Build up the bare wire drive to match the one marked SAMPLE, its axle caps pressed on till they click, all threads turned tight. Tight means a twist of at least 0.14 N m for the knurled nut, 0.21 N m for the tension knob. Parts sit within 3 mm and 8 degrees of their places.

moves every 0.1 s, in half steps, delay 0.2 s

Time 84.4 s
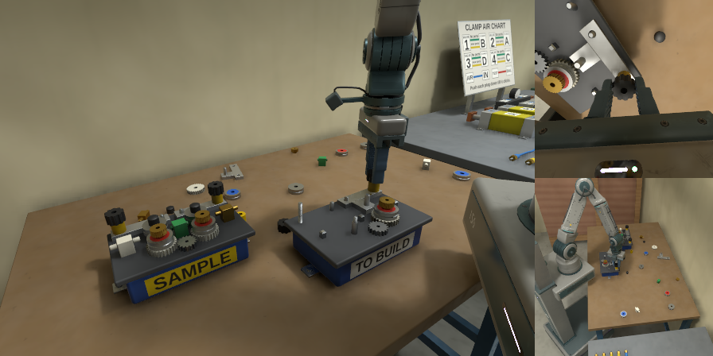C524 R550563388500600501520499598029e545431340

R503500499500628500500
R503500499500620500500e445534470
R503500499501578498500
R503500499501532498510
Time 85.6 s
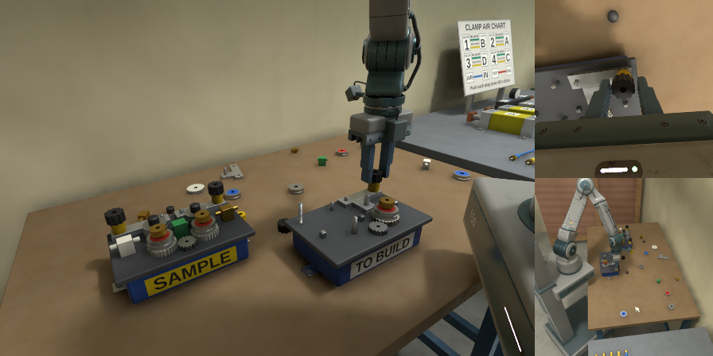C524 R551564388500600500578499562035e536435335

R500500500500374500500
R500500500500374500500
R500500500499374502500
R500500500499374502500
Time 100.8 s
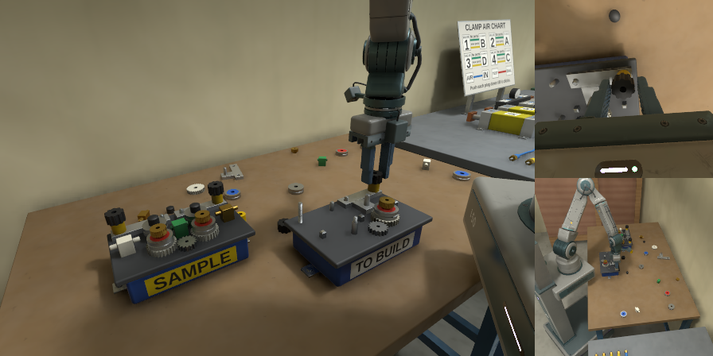C524 R551564388500600501588500548035e534437335

hold
hold
R502500501500516500500
R500500500501542498500
R500500500501562498500
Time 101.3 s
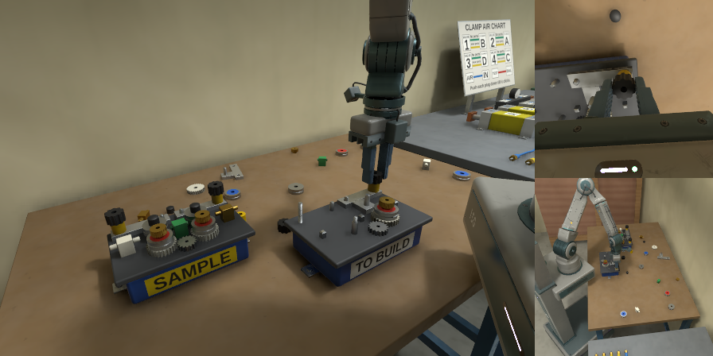C524 R551564388500600500589500546029e534437335

R499500502500570500500
R502500501500564500500
R502502501501548498500
R501502503500532500500
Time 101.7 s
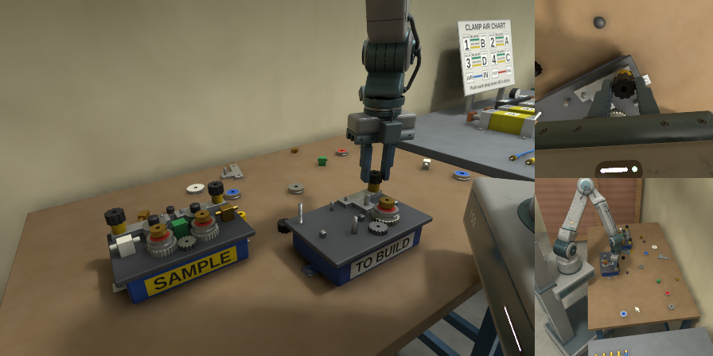C524 R550564388500600500600500504030e530440332

R501502503500520500500
R502502501500512500500
hold
hold
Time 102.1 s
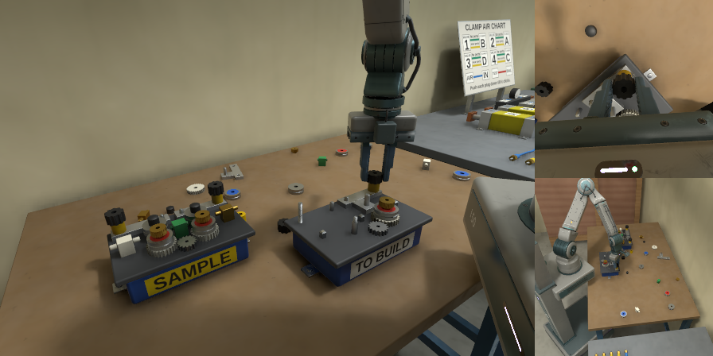C524 R550564388500600500599500488029e528442331

R502502501501522498500
R502502501501540498500
R502502501500532500500
R502502501500516500500
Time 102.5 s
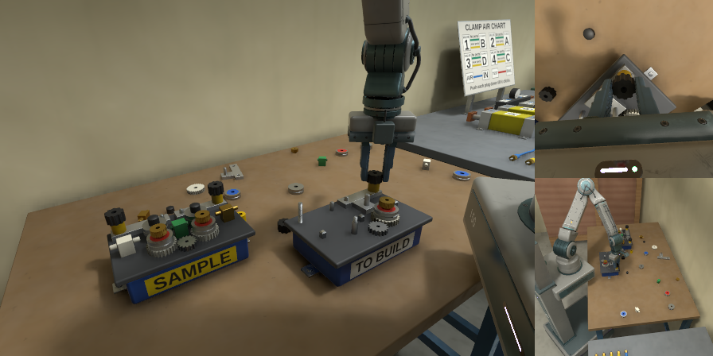C524 R550564388500600501597500475029e527443330

hold
hold
R502500501500502500510
R502500501500502500506
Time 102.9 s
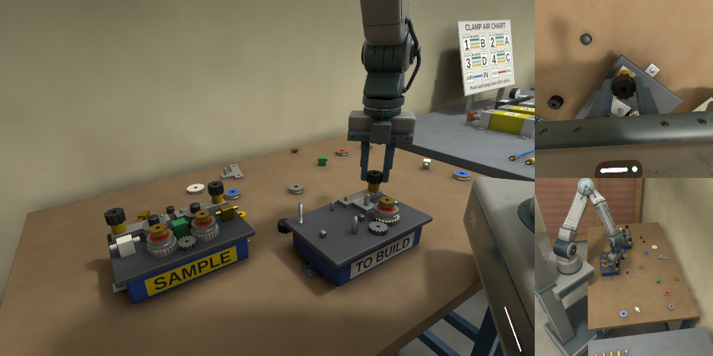C524 R550564388500600500595500469029e526443330

hold
hold
hold
hold
R500470500500498500500e502496470
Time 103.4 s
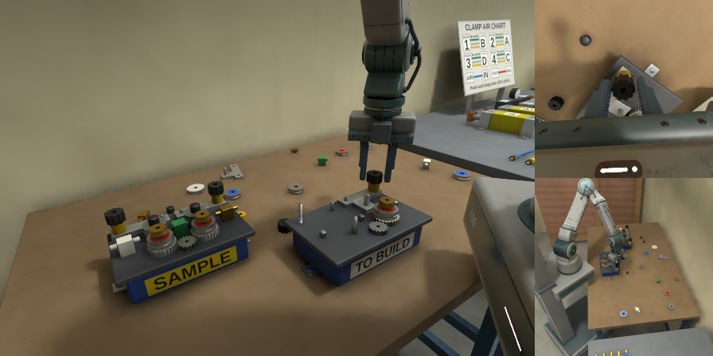C524 R551564388500600500595500468035e526444330

R494442500500490500500e502496444
R472440499500460500500e509488443
R452460501500428500500
R439480505500408500500
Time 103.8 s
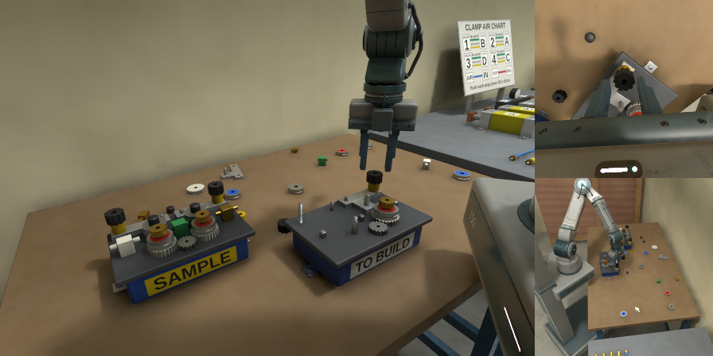C524 R549555388500600501598500479035e527442322

R438492504500404500496
R436498501500404500500
R436500503500404500500
R438500502500404500500
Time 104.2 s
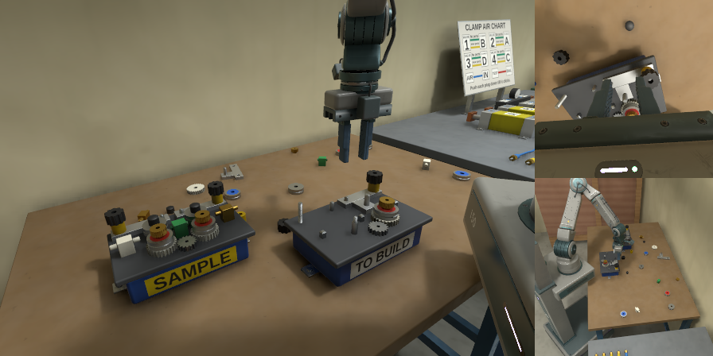C524 R536553389500600501590499543031e531438321

R438500502500404500500
R436500501499404502500
R436500503499404502500
R438500504499404502500
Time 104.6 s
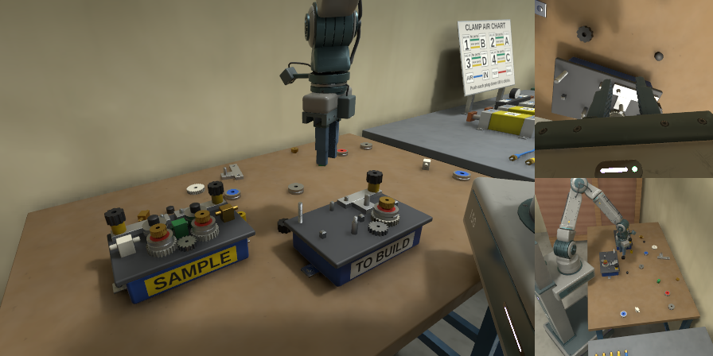C524 R523553389501600501543499590031e534436324

R438500502500404500500
R438500502500404500500
R436500501499404502500
R436500503499404502500
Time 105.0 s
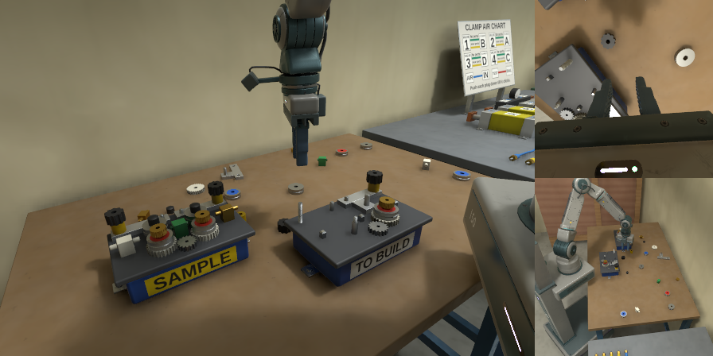C524 R509553390501600501468500595031e534436328

R438500504499406502500
R438500502500406500500
R438500502500404500500
R438500502500404500500
